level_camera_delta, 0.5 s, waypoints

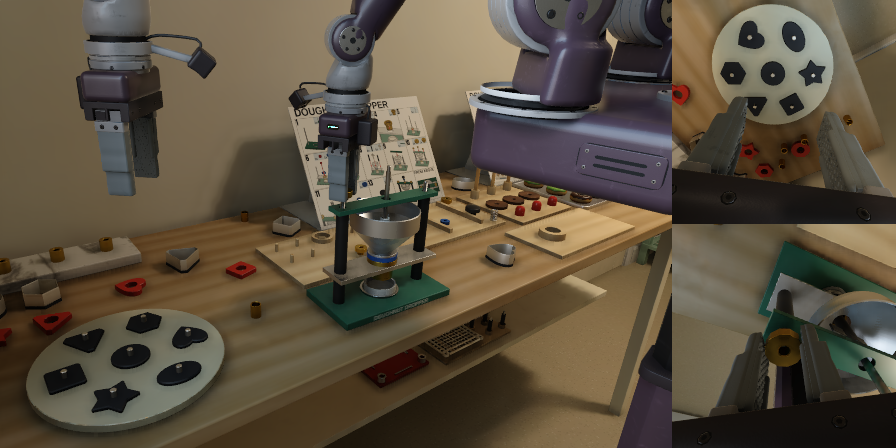R 20 260 769, 0 100 0, 39 0 92, 29. L -233 189 587, 0 100 0, -6 0 -100, 60. Base. Camera 480, 1 38 92, 100 -3 0

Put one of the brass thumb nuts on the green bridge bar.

R500511499500500500494 L500500500500500500500 B500500500
